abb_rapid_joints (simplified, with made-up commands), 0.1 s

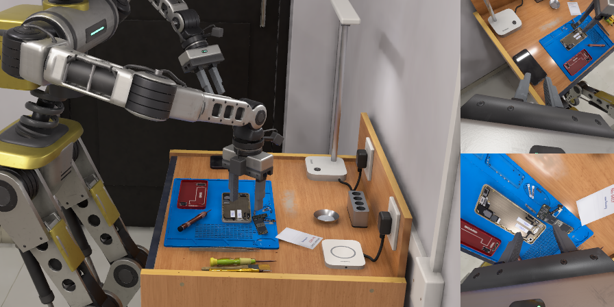R joints 82 15 -107 76 -93 70 -2, 485 -54 53, 1 -1 -100, 90 -44 1, 61. L joints 44 112 -66 143 -98 28 2, 319 294 190, 50 -36 -79, -57 -82 0, 28. Torso joints 388. Base. Camera 797 -1607 825, -20 90 -38, 97 23 3
T_ROB_R: MoveAbsJ [82.3,15.2,-106.5,75.5,-93.3,70.5,-1.7], v10, fine, tool0;
T_ROB_R: g_MoveTo 61.4;
T_ROB_L: MoveAbsJ [43.8,111.6,-66.3,142.8,-97.9,27.6,1.9], v10, fine, tool0;
T_ROB_L: g_MoveTo 27.6;
Set_torso [387.8];
Set_base [0.0,0.0,0.0];

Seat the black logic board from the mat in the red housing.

T_ROB_R: MoveAbsJ [82.3,15.1,-106.5,75.4,-93.3,70.5,-0.8], v10, fine, tool0;
T_ROB_R: g_MoveTo 71.4;
